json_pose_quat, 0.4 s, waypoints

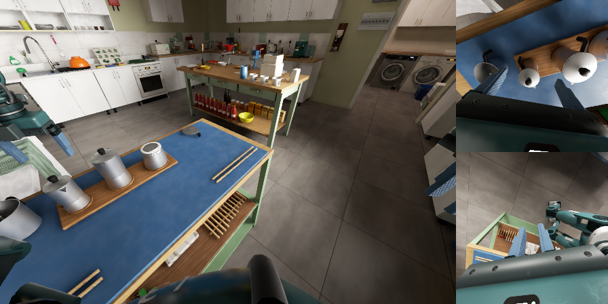R 331 -318 1092, -1 1 -100, -99 -11 1, 25. L 348 595 1033, 1 4 -100, 48 -88 -3, 99. Base. Head 11 39. Camera 114 16 1312, 77 15 -62, 19 -98 0
{"right": {"position": [0.331, -0.318, 1.092], "rotation": [0.002, 0.745, -0.667, -0.007], "gripper": 0.025}, "left": {"position": [0.348, 0.595, 1.033], "rotation": [0.017, -0.969, -0.245, -0.007], "gripper": 0.099}, "base": [0.000, 0.000, 0.000], "head": [0.188, 0.672]}

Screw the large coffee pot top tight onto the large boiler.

{"right": {"rotation": [-0.001, 0.745, -0.667, -0.004]}, "left": {"position": [0.245, 0.656, 1.003], "rotation": [0.005, -0.918, -0.397, -0.001], "gripper": 0.110}}
